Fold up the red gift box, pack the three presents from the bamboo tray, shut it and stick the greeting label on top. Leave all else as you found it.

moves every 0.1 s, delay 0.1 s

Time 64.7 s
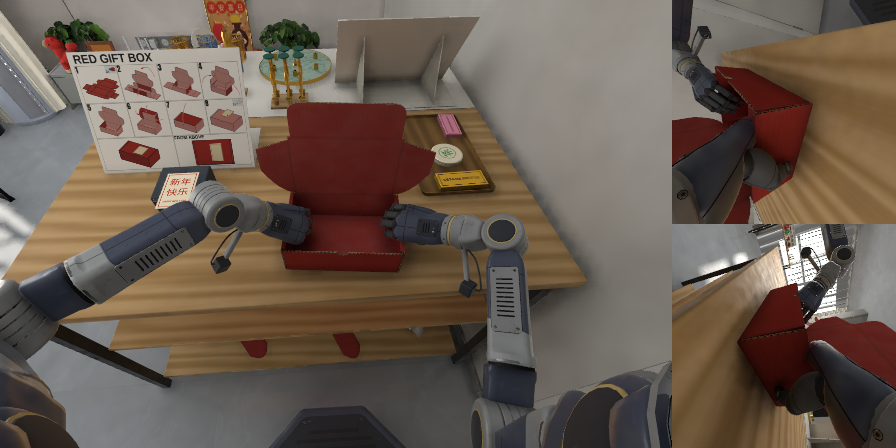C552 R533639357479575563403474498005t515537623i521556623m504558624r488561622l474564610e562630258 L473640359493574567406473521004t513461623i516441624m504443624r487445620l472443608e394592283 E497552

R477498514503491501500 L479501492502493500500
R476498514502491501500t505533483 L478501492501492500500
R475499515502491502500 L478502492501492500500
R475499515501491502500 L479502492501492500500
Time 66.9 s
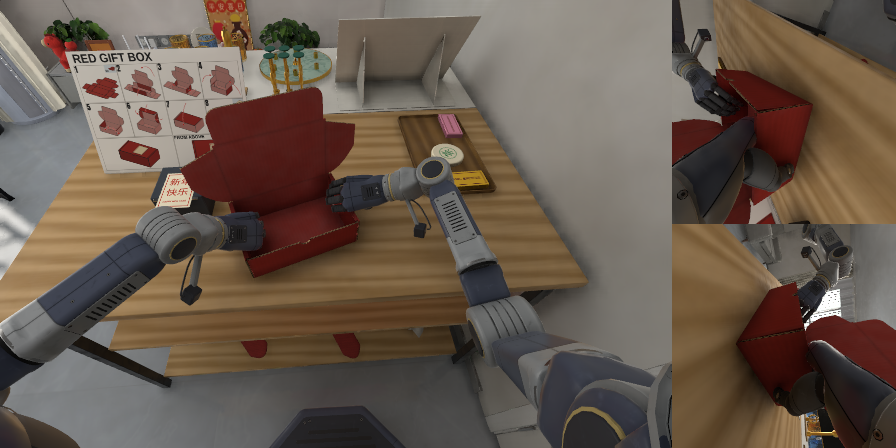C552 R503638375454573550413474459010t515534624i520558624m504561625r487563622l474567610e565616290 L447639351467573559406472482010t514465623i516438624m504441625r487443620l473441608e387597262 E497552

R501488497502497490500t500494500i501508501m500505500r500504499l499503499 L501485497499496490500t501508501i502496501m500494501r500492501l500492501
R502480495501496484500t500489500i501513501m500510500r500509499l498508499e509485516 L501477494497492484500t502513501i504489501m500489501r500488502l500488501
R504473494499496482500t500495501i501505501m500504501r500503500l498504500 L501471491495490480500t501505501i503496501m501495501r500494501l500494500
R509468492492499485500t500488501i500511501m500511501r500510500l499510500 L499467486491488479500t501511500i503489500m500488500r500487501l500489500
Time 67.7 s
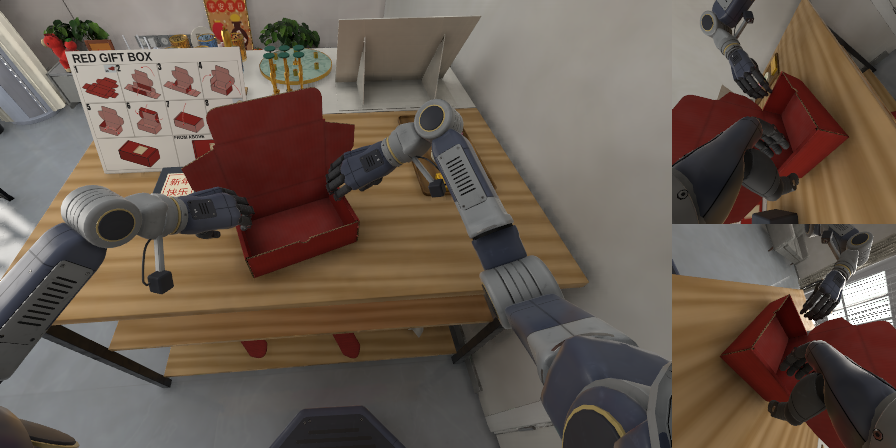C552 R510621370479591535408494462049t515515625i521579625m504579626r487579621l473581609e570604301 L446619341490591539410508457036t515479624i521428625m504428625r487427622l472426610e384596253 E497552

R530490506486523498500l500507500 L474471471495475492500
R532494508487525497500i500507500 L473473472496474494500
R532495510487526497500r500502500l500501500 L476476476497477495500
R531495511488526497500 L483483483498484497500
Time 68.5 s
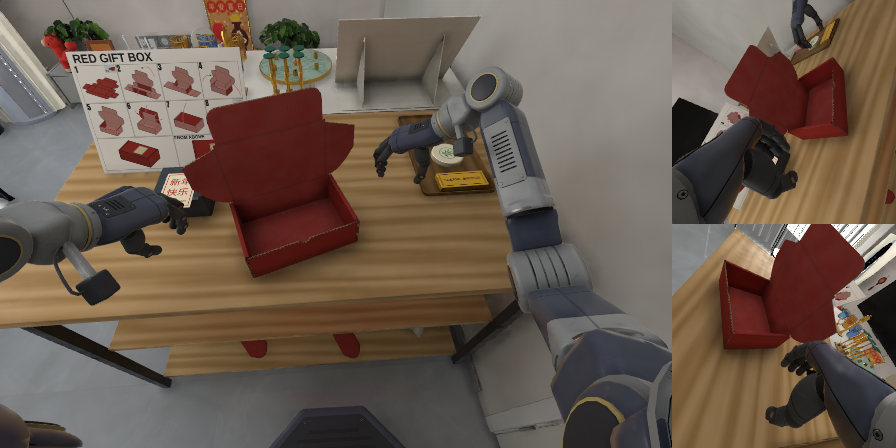C552 R539614378499600502409499541064t515507625i521586625m504586626r487587622l472589609e579598303 L430601324490597524447515417032t515477624i521430625m504429625r487429622l472427610e382594236 E497552

R542506522499527499500e512498495
R543507523500528499500
R542507523501528500500 L501500499
R542506523501528500500
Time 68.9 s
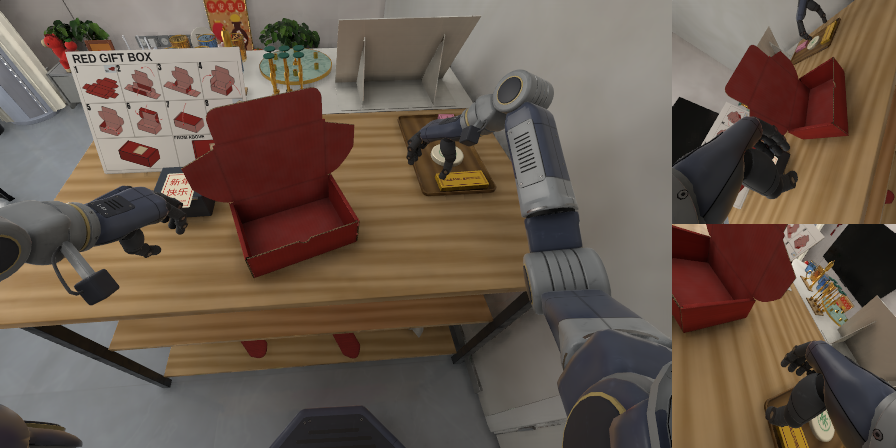C552 R558617388500600499434500575064t515507625i521586625m504586626r487587622l472589609e583598301 L430601324490597524447515417032t515477624i521430625m504429625r487429622l472427610e381594236 E497552

R543507523501528499500
R542507524501528499500
R539508523501527500500
R532512518501522500500
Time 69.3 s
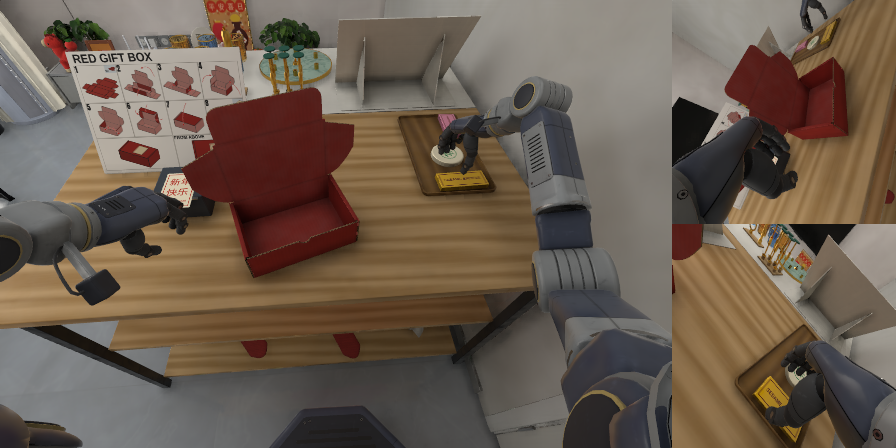C552 R574620397500600500466500594064t515507625i521586625m504586626r487587622l472589609e584596302 L430601324490597524446515417032t515477624i521430625m504429625r487429622l472427610e381594236 E497552

R523516512500516499500
R512518506500508499500
R503516502
R500510500501500499500
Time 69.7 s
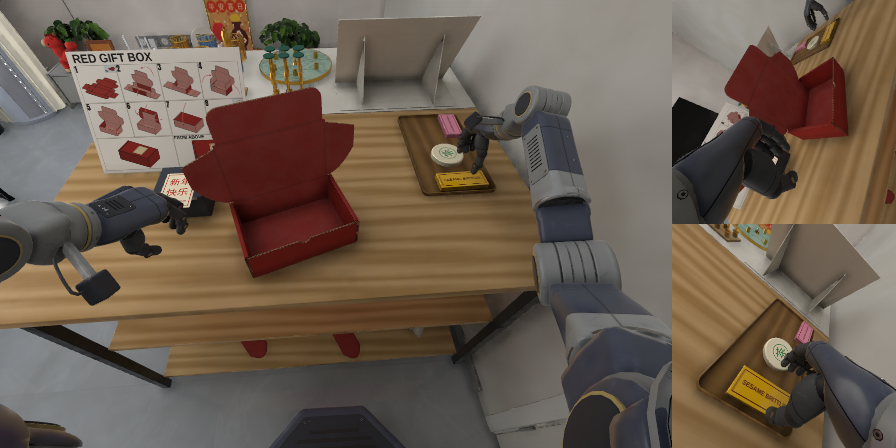C552 R585627403499600499490501599064t515507625i521586625m504586626r487587622l472589609e584595303 L430601324490597524446515417032t515477624i521430625m504429625r487429622l472427610e381594236 E497552

hold
hold
hold
hold
hold
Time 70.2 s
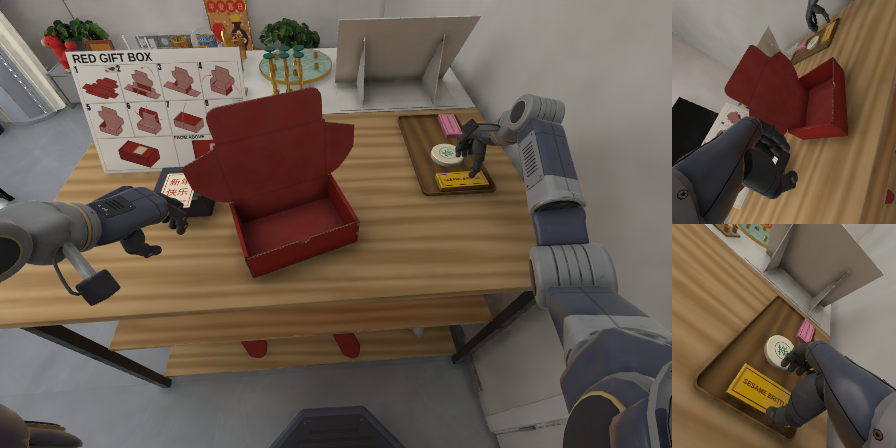C552 R585629403500600500490500599064t515507625i521586625m504586626r487587622l472589609e583596302 L430601324490597524446515417032t515477624i521430625m504429625r487429622l472427610e381594236 E497552

L499499499
L498499498
hold
hold
hold
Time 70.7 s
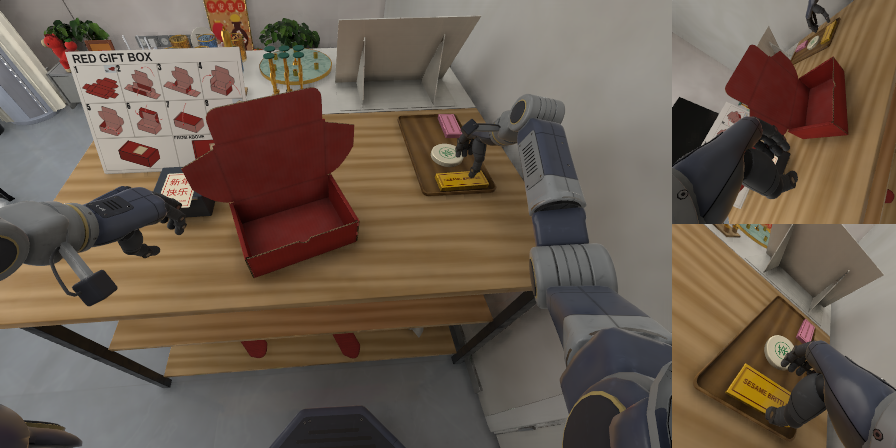C552 R585629403500600500490500599064t515507625i521586625m504586626r487587622l472589609e583596302 L429601324490597524446515417032t515477624i521430625m504429625r487429622l472427610e382594235 E497552

R499508498
R498517498500499500500
R498521498
R499520498500499500500t500504500i500496500m500496500r500496500l500498500
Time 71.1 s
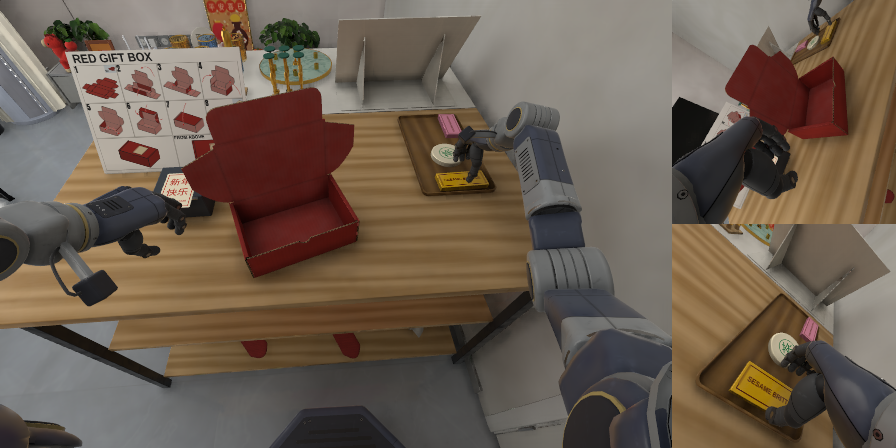C552 R584634403500600500489500599064t515507625i521586625m504586626r487587622l472589609e583597302 L429601324490597524446515417032t515477624i521430625m504429625r487429622l472427610e382594235 E497552

R499516498i500495500m500495500r500495500l500497500
R499511499t500504500m500495500r500495500l500497500
R500507499t500504500i500495500m500495500r500495500l500496500
R500505499t500499500i500495500m500494500r500495500l500496500
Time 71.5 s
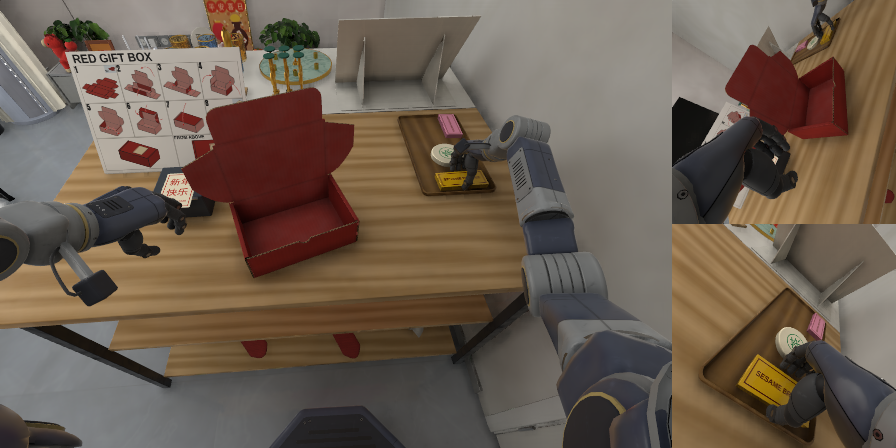C552 R584641403500600500488500599055t515511625i521581626m504581626r487581622l473585610e581599301 L429601324490597524446515417032t515477624i521430625m504429625r487429622l472427610e382594235 E497552

R500502499i500495500m500494500r500495500l500496500
R500501499t501500500i500499500m500499500r500494500l500495500
Rt501510499i500497499m500500499l500494500
Rt501519498i500494499m500498499r500498500
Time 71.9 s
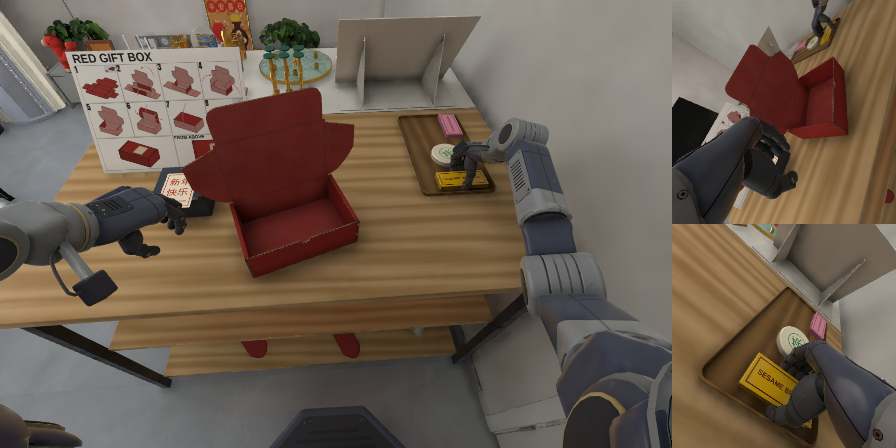C552 R584642403500600500488500599053t515510625i521578626m504578626r487576622l473580610e581599301 L429601324490597524446515417032t515477624i521430625m504429625r487429622l472427610e382594235 E497552

Rt501524497i500490499m501495499r500497499
hold
Rt501523496i499487498m500492498l500498500
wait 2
R500492499i500488498m501493499
R500482498e506495500
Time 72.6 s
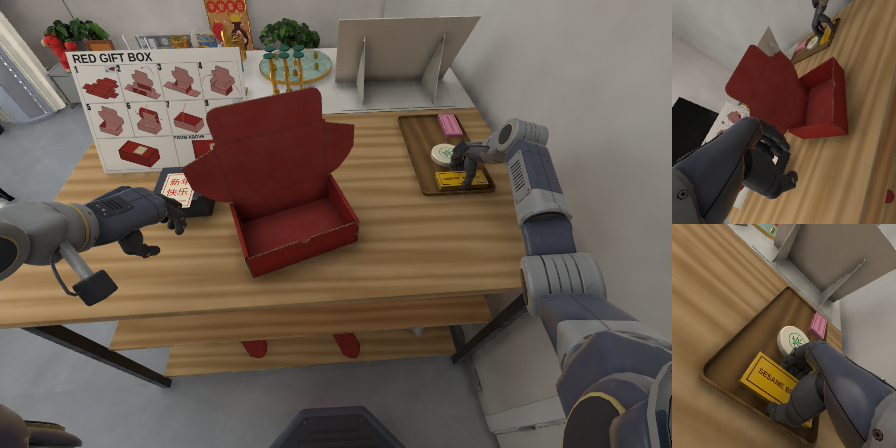C552 R584642403500600500488500599050t515513624i521578625m503578625r487577621l473574609e581599301 L429601324490597524446515417032t515477624i521430625m504429625r487429622l472427610e382594235 E497552

R497470494
R493462488500499500500
R484463482500493500500
R476468479500487500500
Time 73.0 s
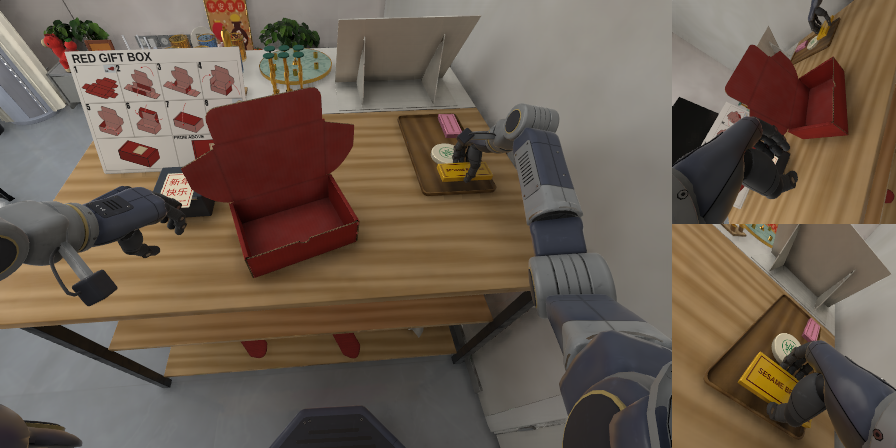C552 R581628400500600500487500599050t515513624i521578625m504578625r487577621l473574609e584599299 L429601324490597524446515417032t515477624i521430625m504429625r487429622l472427610e381594235 E497552

R469478478500481501500
R463486479500475501500
R460490479500472500500
R459490479499471500500
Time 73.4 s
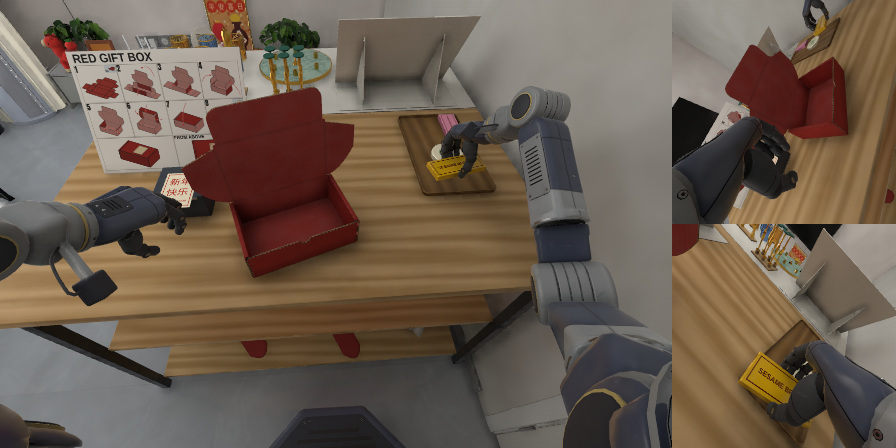C552 R569621392500600501462499592050t515513624i521578625m504578625r487577621l473574609e584601298 L429601324490597524446515417032t515477624i521430625m504429625r487429622l472427610e381594235 E497552

R459490479499471500500
R459490480500471500500
R459491479500471501500e494493509
R459491479500471501500
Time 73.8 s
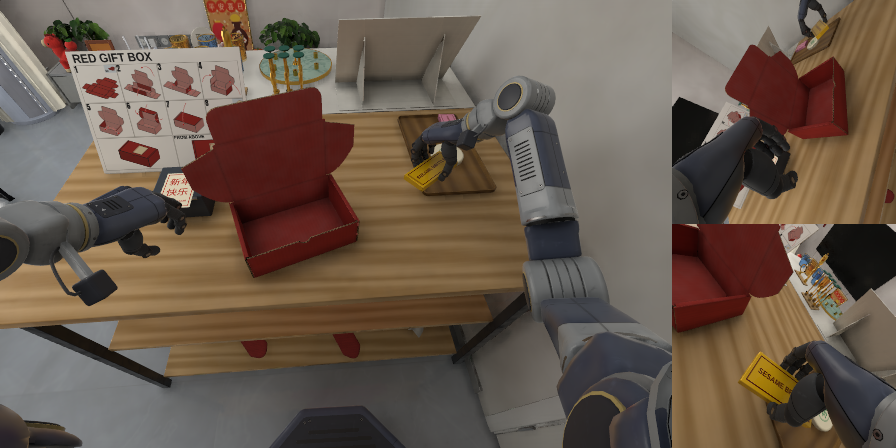C552 R550616382501600500423500564050t515513624i521578625m504578625r487577621l473574609e581599301 L429601324490597524446515417032t515477624i521430625m504429625r487429622l472427610e382594235 E497552

R457492481500471500500
R453494482499472500500
R448497484499472500500t499523496r501497500
R445498486500472501500
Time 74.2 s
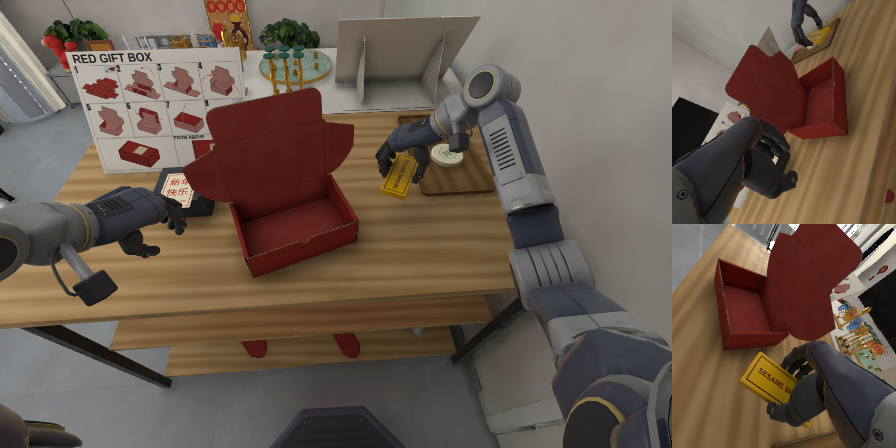C552 R533614375500600500405500531050t515513624i521578625m504578625r487577621l473574609e577597305 L429601324490597524446515417032t515477624i521430625m504429625r487429622l472427610e382594235 E497552

R444499486500473501500
R444499486500473500500
R445500486500474500500
R449503487500476501500
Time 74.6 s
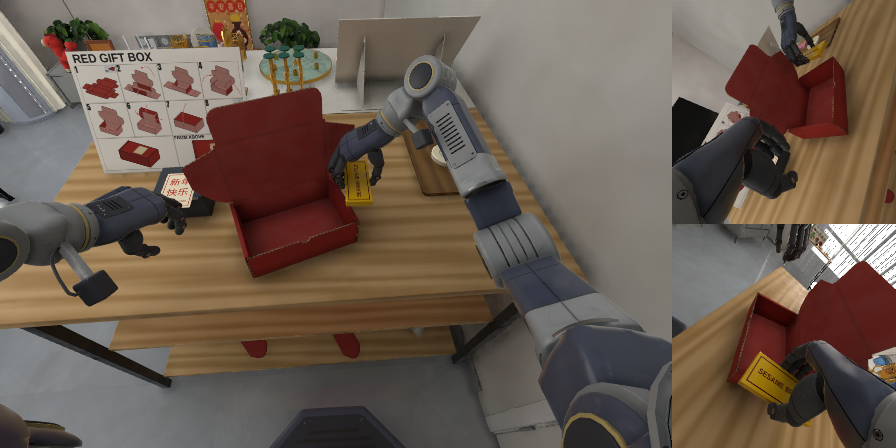C552 R505614369501600500401501484050t514513624i521578625m504578626r488578622l473574609e559589314 L429601324490597524446515417032t515477624i521430625m504429625r487429622l472427610e382594235 E497552

R459512490500482501500
R471522494500488500500
R484531498e487501499
R493535499e495507497
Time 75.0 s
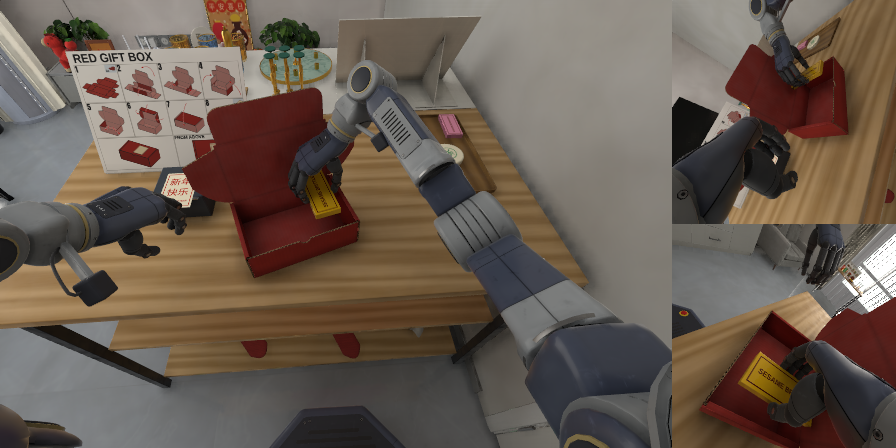C552 R489621365500600500408500460050t514513624i521578625m504578626r488578622l473574609e549586315 L429601324490597524446515417032t515477624i521430625m504429625r487429622l472427610e382594235 E497552

R499535499
R501532499501500501500
R501527499
R500520499
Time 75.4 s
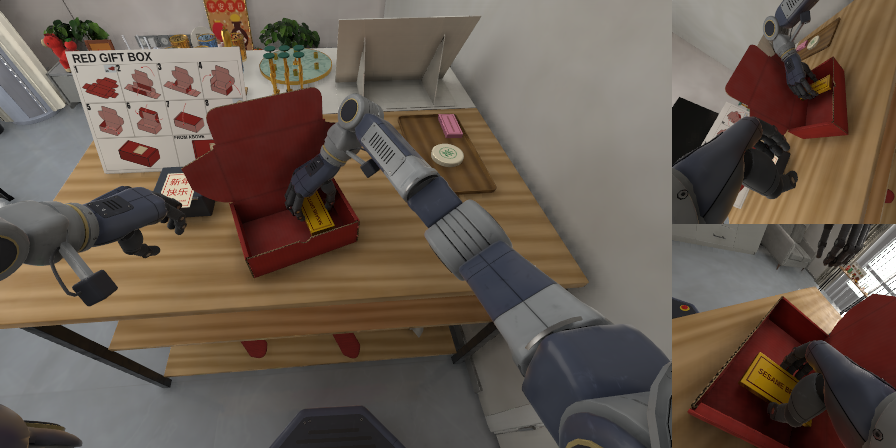C552 R487636365500600500408500460050t514513624i521578625m504578626r488578622l473574609e547591313 L429601324490597524446515417032t515477624i521430625m504429625r487429622l472427610e382594235 E497552

R501514499t501523496m499493498
R501509499
R501504499
hold
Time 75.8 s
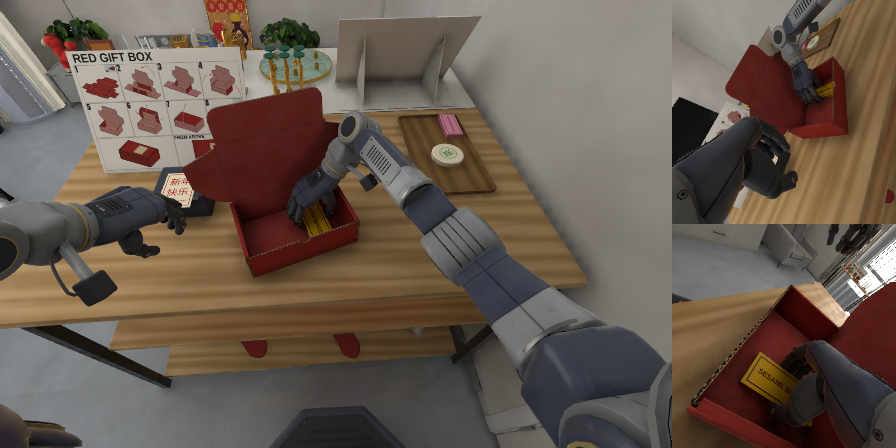C552 R487642366500600500408500461050t515513624i521578625m503578625r488577622l473574609e547592313 L429601324490597524446515417032t515477624i521430625m504429625r487429622l472427610e382594235 E497552

hold
Rt501512499i500494500m500497500r500498500
Rt500499500i500499500m500499500r500499500
Rt500498500i500502500m500502500r500502500l500502500
Rt500497500i500503500m500503500r500503500l500503500
Rt500497500i500504500m500504500r500505500l500505500
Rt500495500i500506500m500507500r500508500l500511500
Rt500497500l500509500
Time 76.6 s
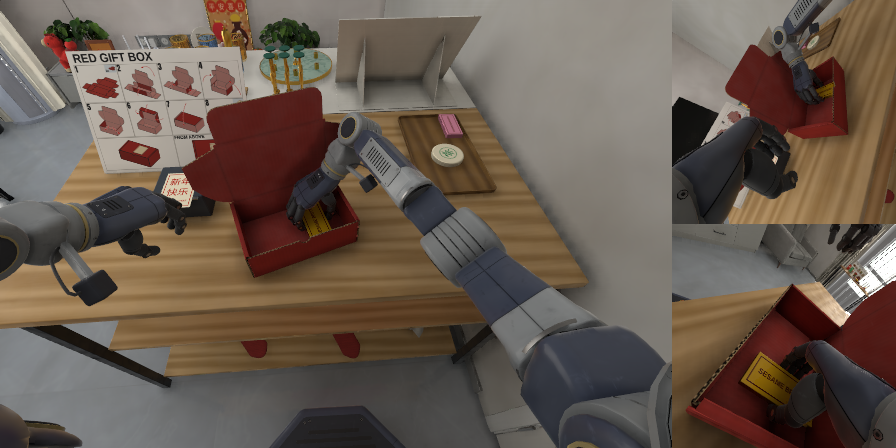C552 R487642366500600500408500461056t515510625i521581626m503581626r488580622l473577610e547592313 L429601324490597524446515417032t515477624i521430625m504429625r487429622l472427610e382594235 E497552

Rm501504500
Rl500503500
hold
R501498499l500502500
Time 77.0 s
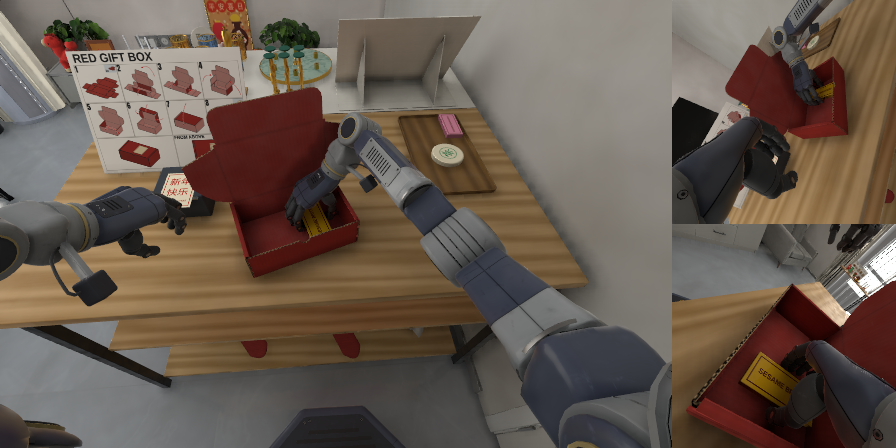C552 R487642366500600500408500461064t515507625i521586625m504586626r488587622l473588610e547592313 L429601324490597524446515417032t515477624i521430625m504429625r487429622l472427610e382594235 E497552

R501496499
R501489499t500501500
R502480498
R502469497
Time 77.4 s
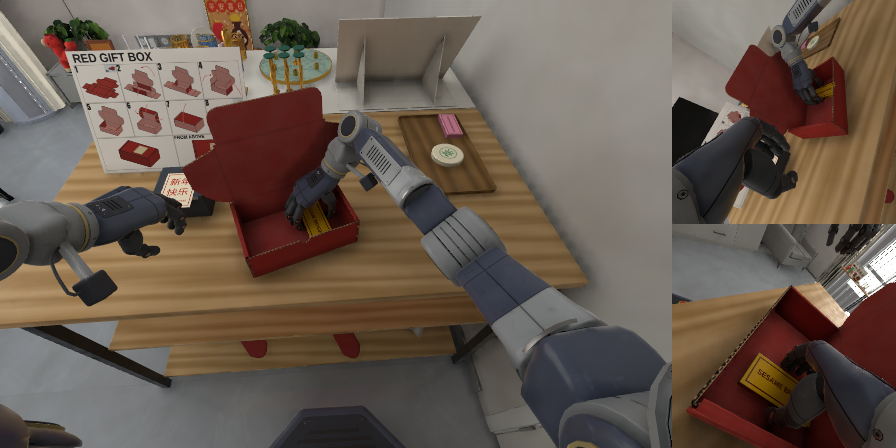C552 R487640366500600500408500460064t515507625i521586625m504586626r488587622l473589609e547592313 L429601324490597524446515417032t515477624i521430625m504429625r487429622l472427610e382594235 E497552

R503458496
R509455491500503500500
R519460485500508500500e525506497
R531472479499514500500t500491500i500509500m500509500r500509500l499507497e535518489
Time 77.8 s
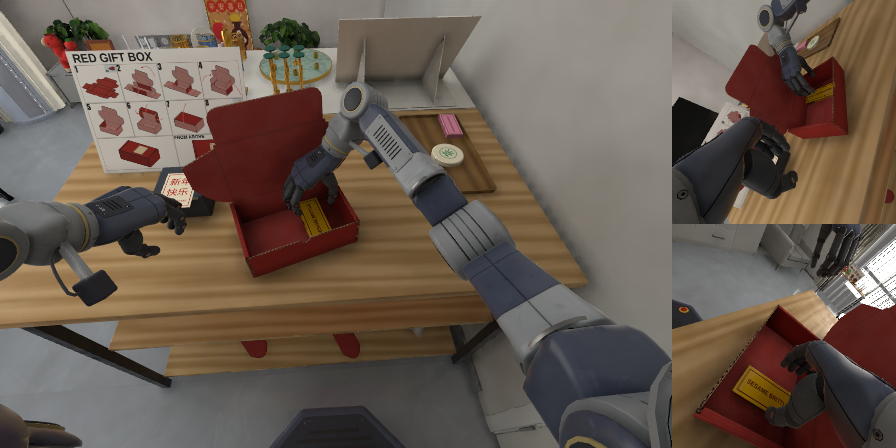C552 R490622363500600501407500464064t515507625i521586625m504586626r488587622l473589609e554591313 L429601324490597524446515417032t515477624i521430625m504429625r487429622l472427610e382594235 E497552

R542484474499519500500t500483500i500517500m500517500r500513500l499514494
R548492470499522500500t500482498i500516499m500518499r500516500l500512495
R550494468499524500500m500512499l500509496
R551494468500525500500i500504499r500508500l500505497
